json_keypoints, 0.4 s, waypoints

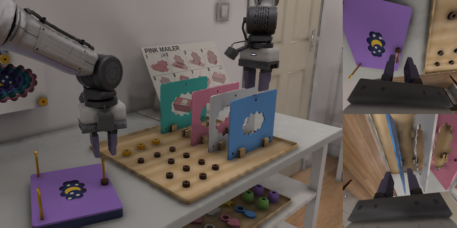R -166 -212 202, 0 0 -100, 98 -21 0, 34. L 17 196 105, 0 0 -100, -53 -85 0, 25. Base. Camera -508 675 400, 55 -78 -29, -81 -58 0
{"right": {"points": [-166.7, -212.1, 321.9, -192.5, -206.6, 201.8, -139.9, -217.9, 202.0]}, "left": {"points": [16.9, 195.4, 225.3, 4.7, 176.7, 105.3, 28.6, 214.7, 105.3]}, "base": [0.0, 0.0, 0.000]}

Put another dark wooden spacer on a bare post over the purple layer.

{"right": {"points": [-166.5, -213.2, 322.1, -192.4, -207.9, 202.0, -139.8, -219.2, 202.2]}, "left": {"points": [34.0, 105.7, 221.2, 20.1, 83.7, 101.2, 47.6, 127.7, 101.2]}, "base": [-0.1, -0.1, 0.000]}
